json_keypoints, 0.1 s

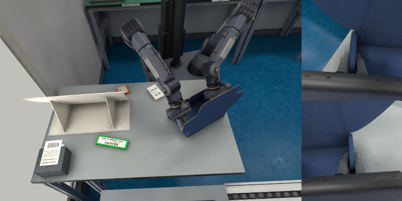R 545 -174 38, 56 16 -81, 26 -96 0, 12. L 487 45 26, 55 14 -82, 26 -97 1, 15. Base. Camera 947 -421 891, -58 13 -81, 26 96 -4
{"right": {"points": [477.2, -192.7, 135.1, 540.7, -158.3, 37.9, 549.2, -189.6, 37.8]}, "left": {"points": [420.3, 28.8, 124.4, 491.3, 28.7, 26.1, 482.4, 62.3, 25.8]}, "base": [0.0, 0.0, 0.000]}

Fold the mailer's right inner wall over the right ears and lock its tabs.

{"right": {"points": [480.1, -194.1, 129.9, 544.4, -162.0, 32.8, 551.7, -188.4, 32.7]}, "left": {"points": [419.7, 29.1, 116.1, 492.5, 30.5, 19.2, 483.5, 64.0, 19.1]}, "base": [0.1, 0.1, 0.000]}
